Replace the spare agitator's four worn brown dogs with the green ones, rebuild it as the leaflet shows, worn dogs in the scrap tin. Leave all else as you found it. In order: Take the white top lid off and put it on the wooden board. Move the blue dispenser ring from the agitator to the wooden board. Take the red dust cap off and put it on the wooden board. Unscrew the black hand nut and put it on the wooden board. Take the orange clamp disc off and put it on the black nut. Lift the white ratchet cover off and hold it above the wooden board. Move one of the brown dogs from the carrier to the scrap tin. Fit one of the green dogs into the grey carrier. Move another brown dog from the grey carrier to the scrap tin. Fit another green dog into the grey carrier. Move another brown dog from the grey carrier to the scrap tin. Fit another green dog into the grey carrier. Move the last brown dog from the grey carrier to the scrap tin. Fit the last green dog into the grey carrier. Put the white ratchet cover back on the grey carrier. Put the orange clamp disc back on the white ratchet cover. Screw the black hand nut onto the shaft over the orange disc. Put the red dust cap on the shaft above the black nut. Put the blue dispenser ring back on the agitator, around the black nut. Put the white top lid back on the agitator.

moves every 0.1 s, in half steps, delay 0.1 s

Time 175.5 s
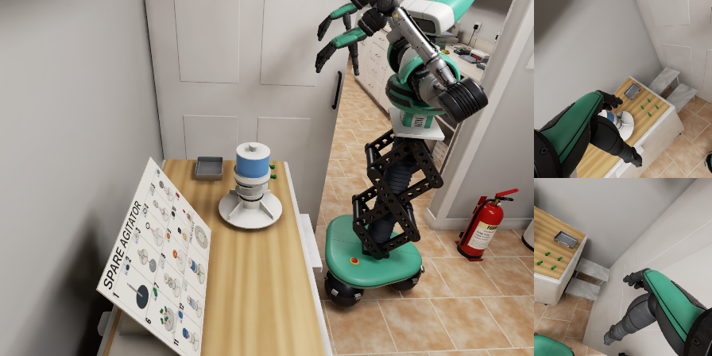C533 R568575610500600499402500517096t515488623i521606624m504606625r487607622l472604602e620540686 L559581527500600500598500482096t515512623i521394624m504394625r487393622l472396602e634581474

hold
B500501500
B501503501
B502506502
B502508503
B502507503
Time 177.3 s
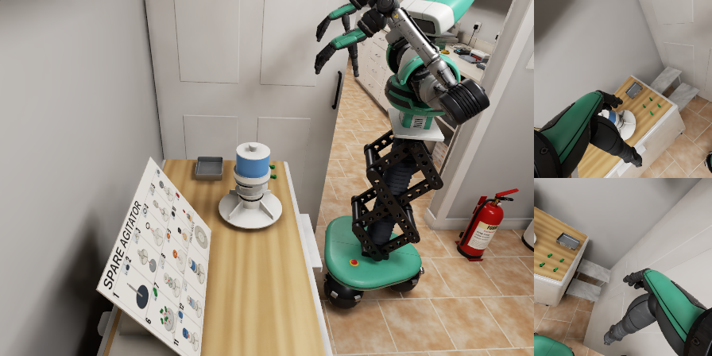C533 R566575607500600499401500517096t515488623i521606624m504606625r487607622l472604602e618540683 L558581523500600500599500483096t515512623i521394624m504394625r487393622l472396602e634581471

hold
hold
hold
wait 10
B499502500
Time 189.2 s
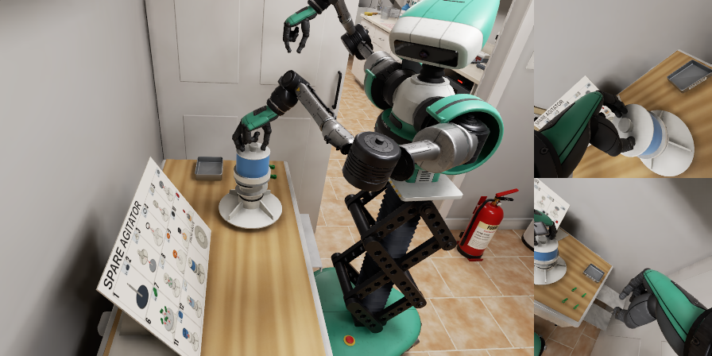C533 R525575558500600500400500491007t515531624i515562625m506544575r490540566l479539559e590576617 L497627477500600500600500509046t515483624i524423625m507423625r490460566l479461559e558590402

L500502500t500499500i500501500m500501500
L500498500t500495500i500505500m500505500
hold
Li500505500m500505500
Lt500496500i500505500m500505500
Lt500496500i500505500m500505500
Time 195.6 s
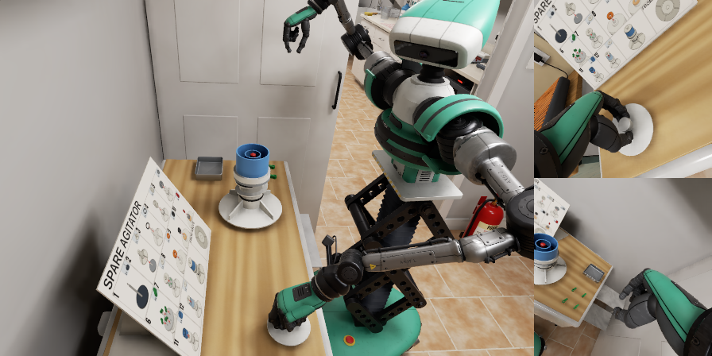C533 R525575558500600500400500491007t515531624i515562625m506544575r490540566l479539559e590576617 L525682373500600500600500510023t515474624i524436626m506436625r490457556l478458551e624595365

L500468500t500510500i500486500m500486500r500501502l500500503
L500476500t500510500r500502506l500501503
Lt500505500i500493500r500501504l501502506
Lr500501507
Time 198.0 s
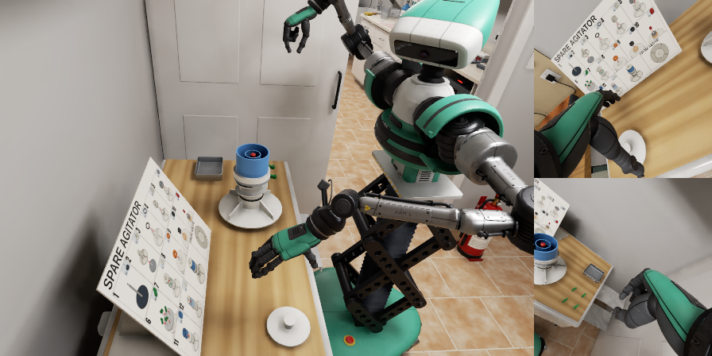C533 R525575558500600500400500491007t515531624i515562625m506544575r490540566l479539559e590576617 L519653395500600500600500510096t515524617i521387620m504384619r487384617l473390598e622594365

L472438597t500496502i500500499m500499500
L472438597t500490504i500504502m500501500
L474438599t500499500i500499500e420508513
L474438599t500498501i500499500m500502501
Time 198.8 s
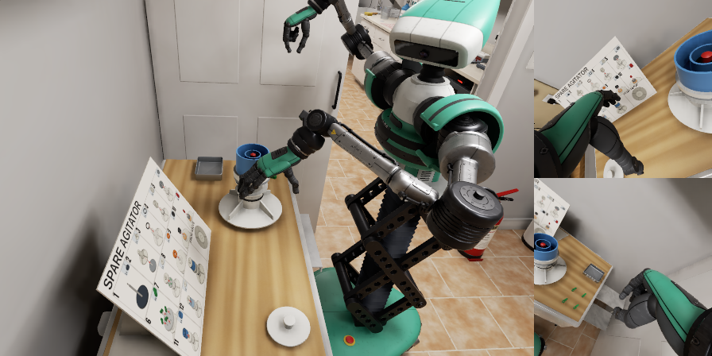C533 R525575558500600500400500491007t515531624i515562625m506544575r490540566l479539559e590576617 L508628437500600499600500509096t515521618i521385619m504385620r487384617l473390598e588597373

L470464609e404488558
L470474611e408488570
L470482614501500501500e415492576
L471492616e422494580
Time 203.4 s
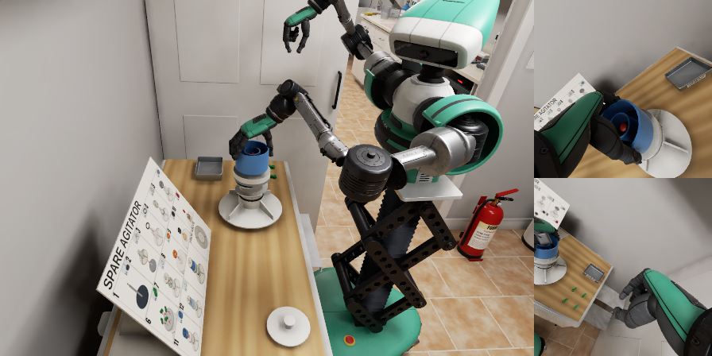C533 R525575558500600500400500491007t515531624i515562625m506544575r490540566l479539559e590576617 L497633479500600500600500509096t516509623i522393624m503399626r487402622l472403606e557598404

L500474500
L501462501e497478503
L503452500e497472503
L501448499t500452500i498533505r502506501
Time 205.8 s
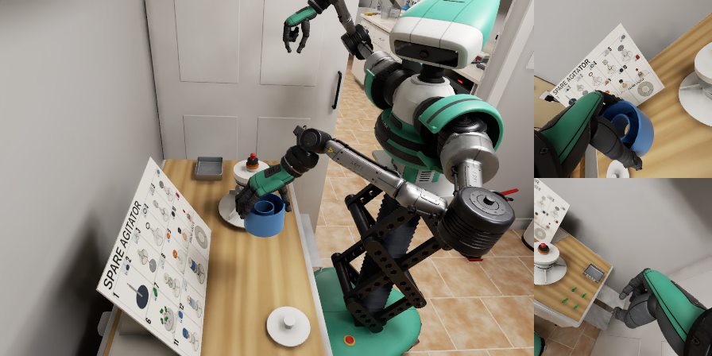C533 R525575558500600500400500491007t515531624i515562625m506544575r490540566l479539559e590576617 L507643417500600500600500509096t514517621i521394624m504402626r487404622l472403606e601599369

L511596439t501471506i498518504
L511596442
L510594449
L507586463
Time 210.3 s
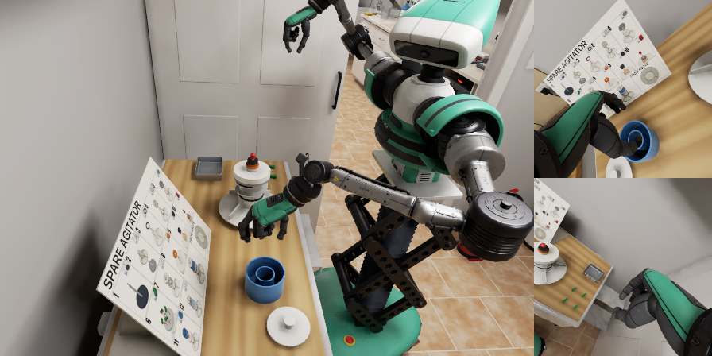C533 R525575558500600500400500491007t515531624i515562625m506544575r490540566l479539559e590576617 L508647413500600500600500509057t515488624i523417625m506415625r490460566l479461560e604599368

L484426584501500499500t500496500i500505500m500511500
L485430587t500498500i500505500m500505500e431494524
L486436588t500498500i500503500m500504500e423488532
L486442594t500501500i501500500m500500501e419488540
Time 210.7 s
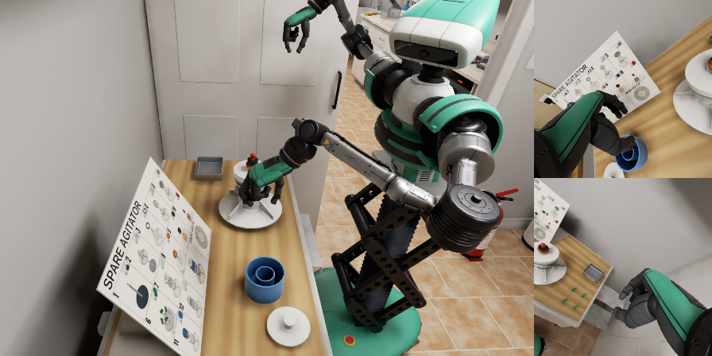C533 R525575558500600500400500491007t515531624i515562625m506544575r490540566l479539559e590576617 L505633430500600500600500509042t515482624i523425625m506425625r490460566l479461560e590598373

L485450598t500493499i500503500m500505499r500500499l500499499e419490545
L482458601t500498500i500501500m500501500r500499500
L482468604t501490499i499505500m500505499r500500499
L482480607t500501500i500500501m500499500
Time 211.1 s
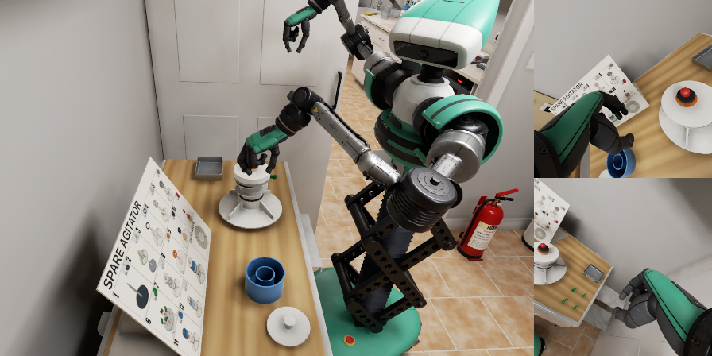C533 R525575558500600500400500491007t515531624i515562625m506544575r490540566l479539559e590576617 L501624453501600500600500509032t515476624i523428625m506429625r490460565l479460559e573596383

L482490610i500499500m500499500r500500501
L482498607r500500501l500501501e436492577
L484504602e447492571
L488514577
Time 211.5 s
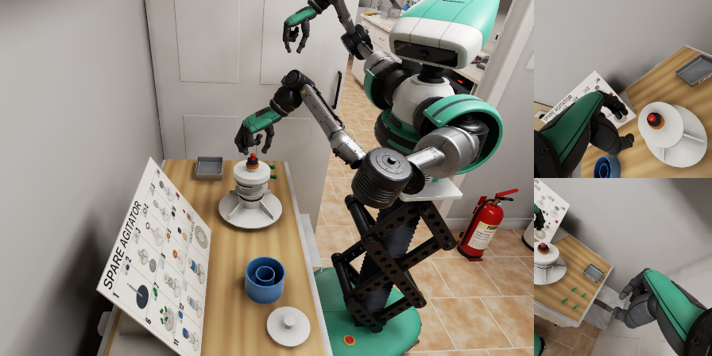C533 R525575558500600500400500491007t515531624i515562625m506544575r490540566l479539559e590576617 L498623471501600500600500509037t515479624i523426625m506427625r490460566l479461560e560595399

L495530547501500501500
L496526519
hold
hold
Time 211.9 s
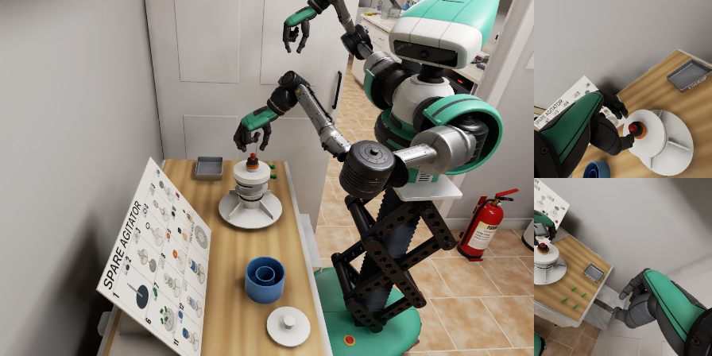C533 R525575558500600500400500491007t515531624i515562625m506544575r490540566l479539559e590576617 L497628478500600500600500509038t515479624i523426625m506427625r490460566l478461560e557596403

hold
L500500500
L500504500t500497500i500503500m500503500
L500518500t500496500i500504500m500504500
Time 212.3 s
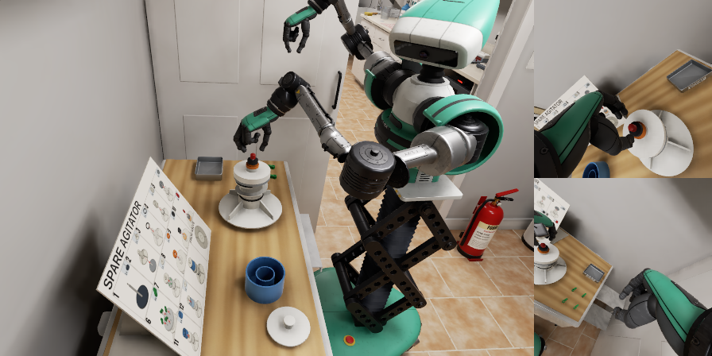C533 R525575559500600500400500491007t515531624i515562625m506544575r490540566l479539559e590576617 L497628478500600500600500509037t515479624i523427625m506427625r490460566l478461560e558597403

L501528501m500504500
L501532501t500496500i500504500m500504500
L500526500i500504500m500504500
Lt500497500i500504500m500504500
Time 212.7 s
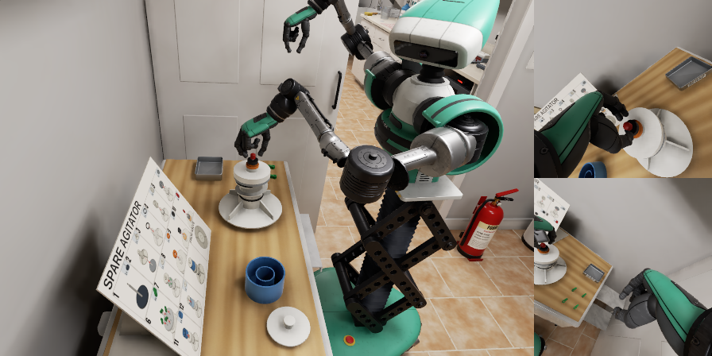C533 R525575558500600500400500491007t515531624i515562625m506544575r490540566l479539559e590576617 L497634478500600500600500509027t515474624i523432625m506433625r490460566l478461560e558599403

L500504500t500497500i500504500m500504500
Li500504500m500504500
Lt500497500i500504500m500504500
Lt500497500i500504500m500504500
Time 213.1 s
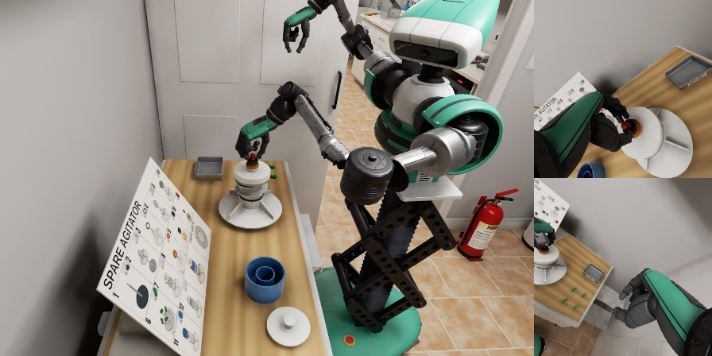C533 R525575558500600500400500491007t515531624i515562625m506544575r490540566l479539559e590576617 L497634478500600500600500509019t515471624i523437625m506437625r490460566l478461560e558600403

L500500500t500497500i500504500m500504500
Lt500497500i500504500m500504500
Lt500497500i500504500m500505500
L501500499t500496500i500504500m500505500
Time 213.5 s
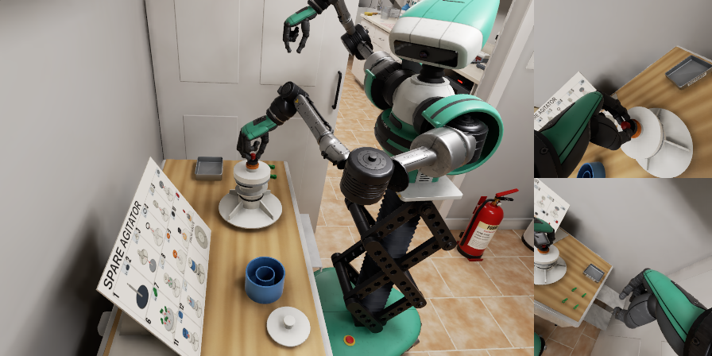C533 R525575558500600500400500491007t515531624i515562625m506544575r490540566l479539559e590576617 L497634478500600500600500509012t515469624i523442625m506442625r490460566l478461560e558600403

Lt500501500i500504500m500502500
Li500505500m500499500
L500502500t500493498i499503499m500504498l500499499
Lt501483495i498506497m499509496r500500497l501500498
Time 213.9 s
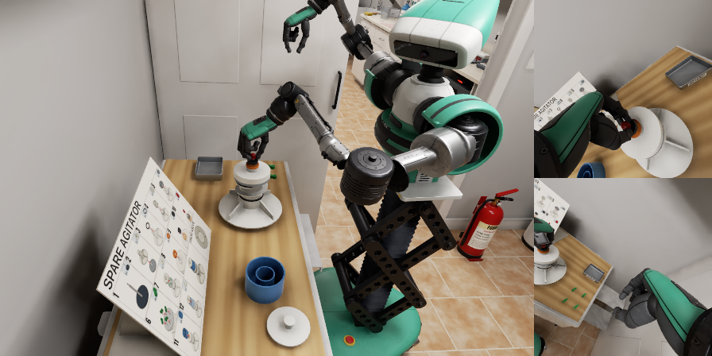C533 R525575558500600500400500491007t515531624i515562625m506544575r490540566l479539559e590576617 L497634478500600501600500509010t516469624i524445626m506443625r490460566l478461560e558600403

Lt502477492i498509495m499512494l501500497
Lt501482494i499507496m499509496r500500497l501499497
Lt501484495i499507497r500500497l501499497
Lt500484495r500500497
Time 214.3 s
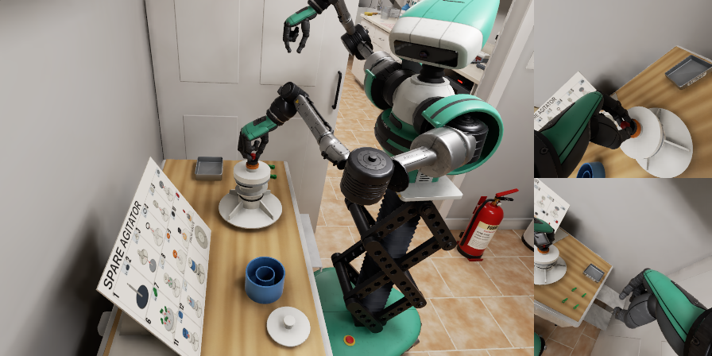C533 R525575559500600500400500491007t515531624i515562625m506544575r490540566l479539559e590576617 L497635478500600500600500509006t516466624i524445624m506444625r490460562l479460556e558600403

L500498497r500500497l500500498
hold
Lr500499497l500500498
Lt500483493i498508497m500509495l500499498
Lt499484494i498507498m500509496r500499497l500499498
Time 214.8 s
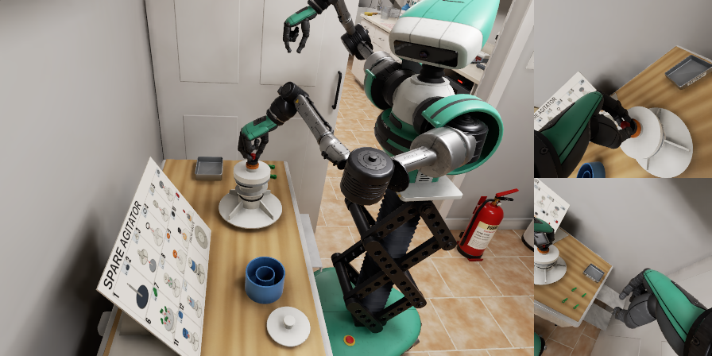C533 R525575559500600500400500491007t515531624i515562625m506544575r490540566l479539559e590576617 L497634478500600500600500509006t516466624i524445624m506444625r490460559l479460554e558600403

Lt500480493i498509497m500510495l500499498
Lt500477491i498510496m499512494r500499498
L501498499l500499499
L501496499r499498499
L500492497
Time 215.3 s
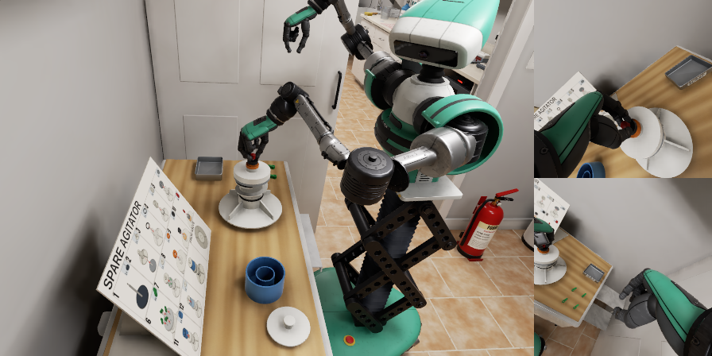C533 R525575559500600500400500491007t515531624i515562625m506544575r490540566l479539559e590576617 L497634478500600500600500509005t516465624i524445625m505445625r490458556l478459551e558600403

L500490497
L499488499t501477491
L500490500
L500492500
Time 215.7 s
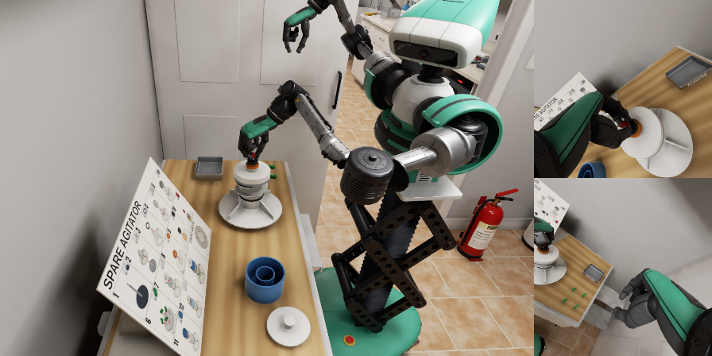C533 R525575559500600500400500491007t515531624i515562625m506544575r490540566l479539559e590576617 L497633478500600500600500509005t516465624i524445625m505445625r490457556l478458551e558599403

Lt501479491
L500494500t501485494i498506497m501508496
hold
L500496500
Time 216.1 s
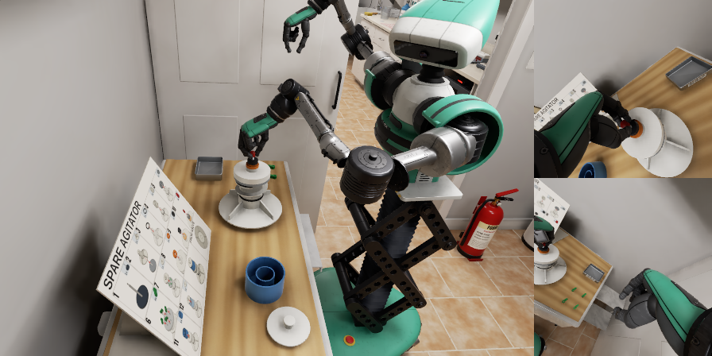C533 R525575558500600500400500491007t515531624i515562625m506544575r490540566l479539559e590576617 L497632478500600500600500509005t516464623i524444625m506444625r490457556l478458551e558599403

L500496500
hold
hold
hold
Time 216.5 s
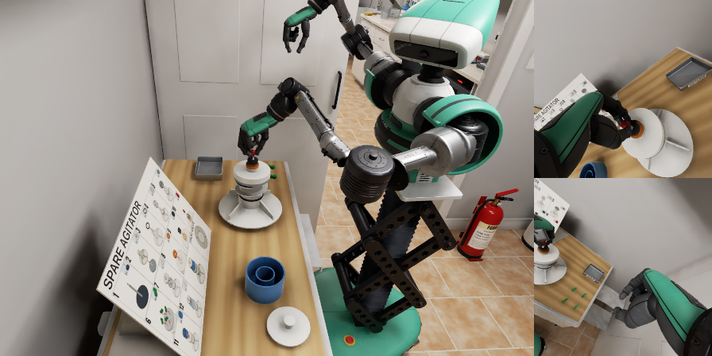C533 R525575558500600500400500491007t515531624i515562625m506544575r490540566l479539559e590576617 L497631478500600500600500509006t516465623i524444625m506444625r490457556l478458551e558599403

L501488499
L501478499t501487496i499506498m499507496
L500480500t500489497m499507497
Lt500490497i499505499m500506497
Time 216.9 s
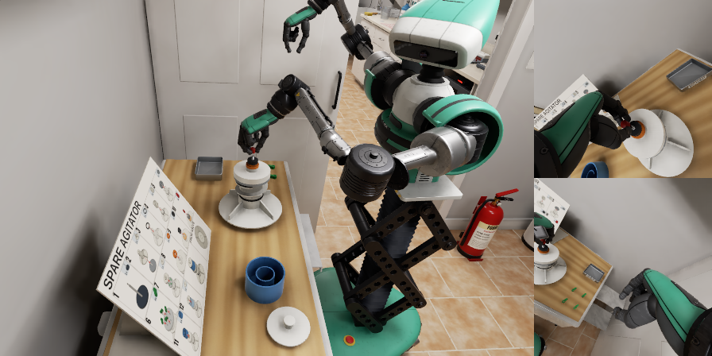C533 R525575558500600500400500491007t515531624i515562625m506544575r490540566l479539559e590576617 L497629478500600500600500509006t516465624i524444625m506444625r490457556l478458551e558598403

Lt500491497i499504499
Lm500505498
Lt501492498
L509500487
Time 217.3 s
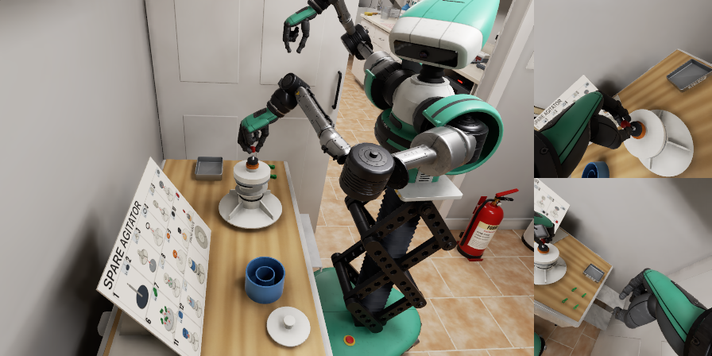C533 R525575558500600500400500491007t515531624i515562625m506544575r490540566l479539559e590576617 L497629478500600500600500509007t516465624i524444625m506444625r490457556l478458551e558597403

L524500462e524496460
L540500434i499503499
L554500410
L562508399
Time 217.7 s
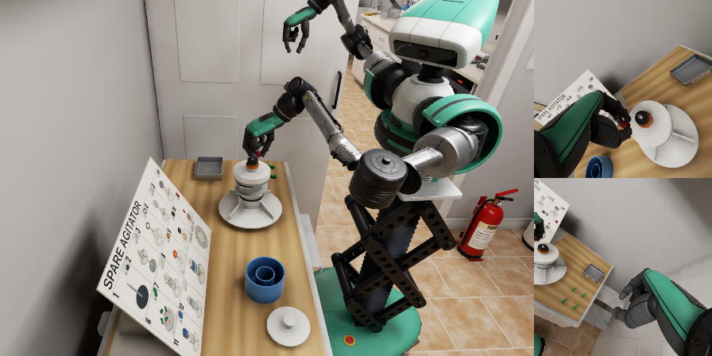C533 R525575559500600499400500491007t515531624i515562625m506544575r490540566l479539559e590576617 L504629467499600501600501509007t516466624i524444625m506444625r490457556l478458551e565598392

L563520397499500499500
L560538403
L556554410e602508431
L550572420e601504441
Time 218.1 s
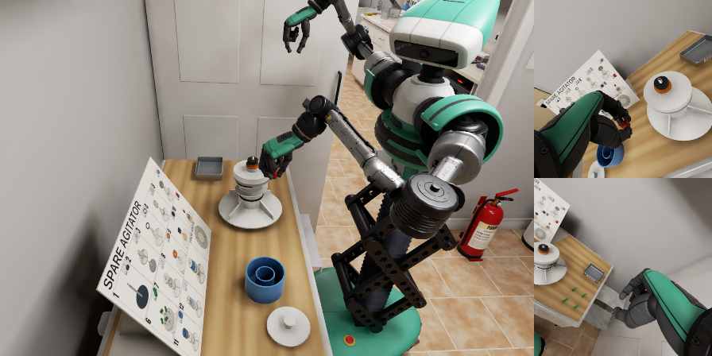C533 R525575558500600500400500491007t515531624i515562625m506544575r490540566l479539559e590576617 L516636447499600500600501509007t516466624i524444625m506444625r490457556l478458551e584600376

L543586431
L538598439
L531604447
L528608452
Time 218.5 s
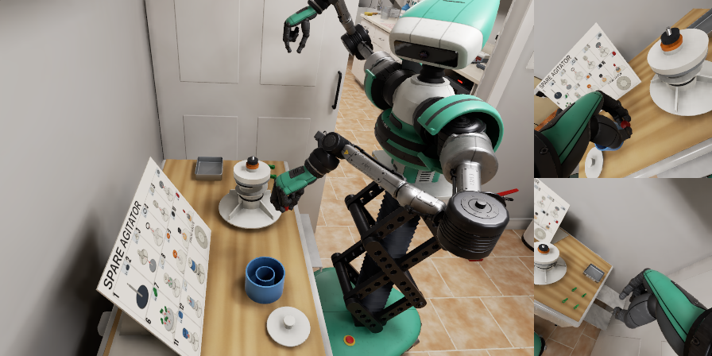C533 R525575558500600500400500491007t515531624i515562625m506544575r490540566l479539559e590576617 L524654435500600500600500509007t516466624i524444625m506444625r490457556l478458551e601601369

L527608457
L523602464497500500500
L516592474
L509576487
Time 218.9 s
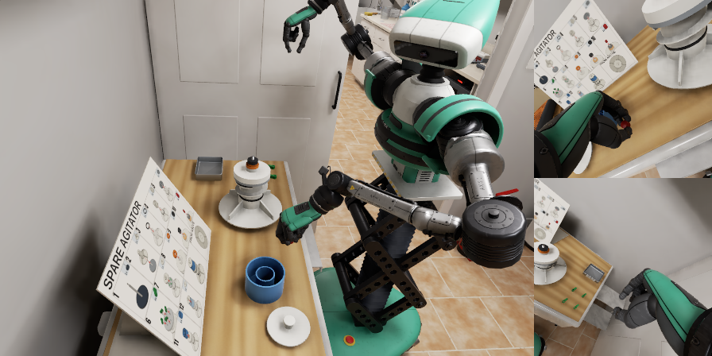C533 R525575558500600500400500491007t515531624i515562625m506544575r490540566l479539559e590576617 L528675427500600500600500509007t516466624i524444625m506444625r490457556l478458551e608604367

L504560496
L501544499
L500532500
L501520501
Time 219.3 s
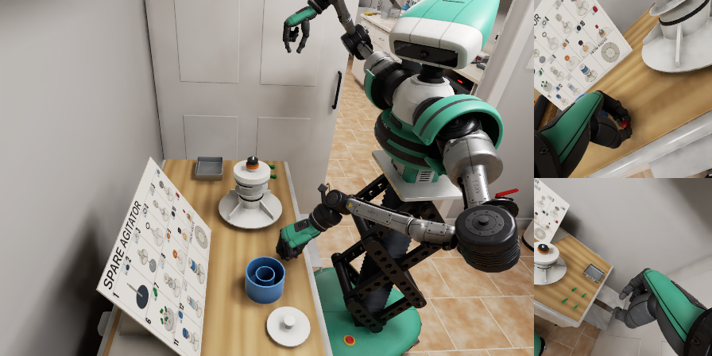C533 R525575558500600500400500491007t515531624i515562625m506544575r490540566l479539559e590576617 L529685427500600500600500509007t516466624i524444625m506444625r490457556l478458551e607608368

hold
Lt502491498
L500506500
hold
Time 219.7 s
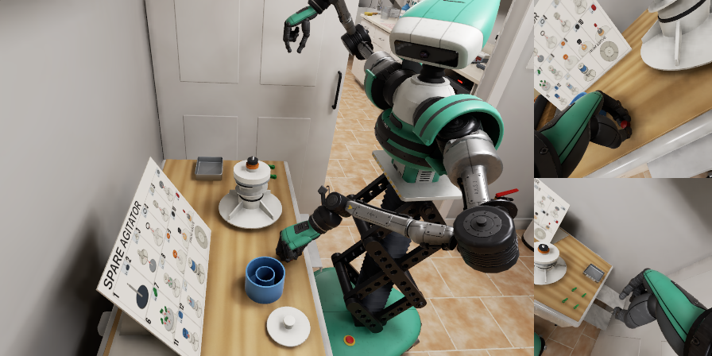C533 R525575558500600500400500491007t515531624i515562625m506544575r490540566l479539559e590576617 L529685427500600500600500509007t516465624i524444625m506444625r490457556l478458551e607608368

Lt502494498i499503499m500504498
L501504499t501498499i500501499m500501499
L500500500t500501500i500499500m500499500
L500498500t500501500i500498500m500499500
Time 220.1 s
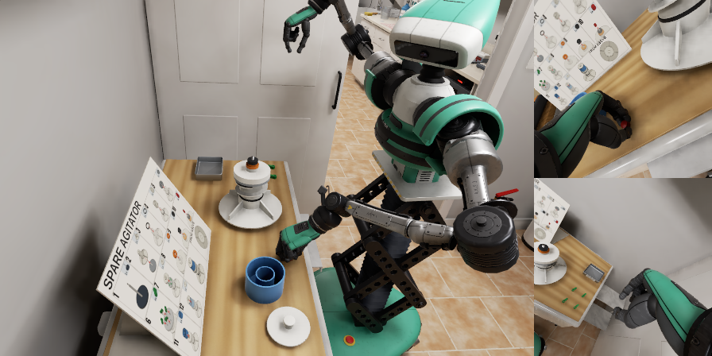C533 R525575559500600500400500491007t515531624i515562625m506544575r490540566l479539559e590576617 L529685427500600500600500509008t516466624i524443625m506443625r490457556l478458551e607608368

Lt500502500i500498500m500498500
L501496499t500503500i500497500m500498500
L500490500t500506500i500493500m500493500r500501501l500501501
L499468501t500511500i500488500m500488500r500501502l500500503
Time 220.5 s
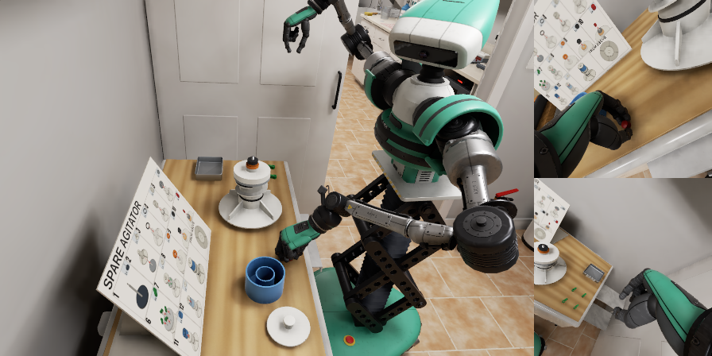C533 R525575558500600500400500491007t515531624i515562625m506544575r490540566l479539559e590576617 L529684427500600500600500509015t516469624i524439625m506440626r490457556l478458551e607608368

L497444506501502501500t499515500i500484500m500484499r500502506l501502505
L491420513501514501500t499515500i500484500m500484499r500501504l501501503
L487408523500526500500t499510500m500489500r501502504l501502505e503466494
L480400533500534500500r500502503
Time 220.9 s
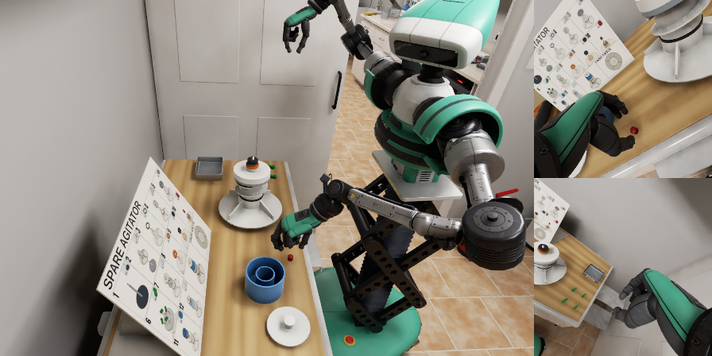C533 R525575558500600500400500491007t515531624i515562625m506544575r490540566l479539559e590576617 L527670429499600500600501501049t515485624i524421625m506421625r490460561l478460556e609603367

L477398536500536497500r500501503l501501503
L476400540500536497500l500500502
L473398541501534499500r500500502
L472402545503534500500r500500502
